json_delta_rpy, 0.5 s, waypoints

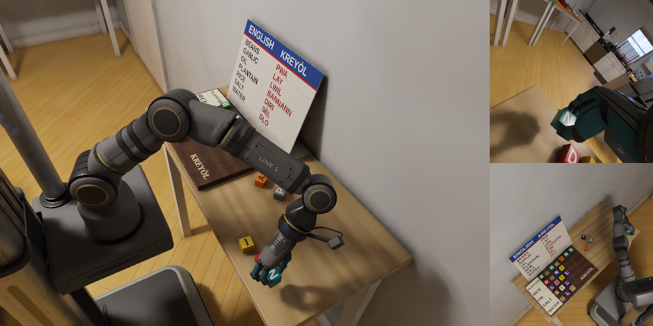R 327 -334 64, 0 0 -100, -100 -9 0, 26, tips 13 20 105, 17 58 105, 3 59 105. Base. Camera 102 -632 755, 34 64 -69, 88 -47 0

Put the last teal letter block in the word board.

{"arm": {"position": {"x": 39.4, "y": 101.6, "z": 21.6}, "rotation": {"roll": -3.3, "pitch": -1.0, "yaw": 34.9}, "grip": 0.14, "thumb": {"thumb_x": 1.0, "thumb_y": 11.5, "thumb_z": -2.5}, "index": {"index_x": -0.4, "index_y": -8.7, "index_z": -2.0}, "middle": {"middle_x": 0.3, "middle_y": -2.9, "middle_z": -0.8}}, "base": {"forward": 0.0, "left": -0.1, "turn_left": 0.0}}
